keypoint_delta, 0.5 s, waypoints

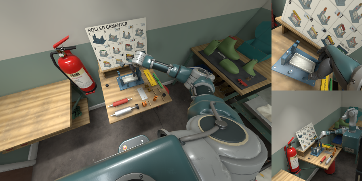R -32 551 514, -3 100 1, -32 -1 95, 70, tips 15 -3 124, 19 98 126, 4 66 115, -13 73 117, -26 81 111. Base. Head -19 59. Camera 689, 0 86 51, 100 0 0

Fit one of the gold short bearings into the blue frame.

R501500500501501496498501505t500491498i497507498m502478460r503466453l505458451 B500500500 E503498
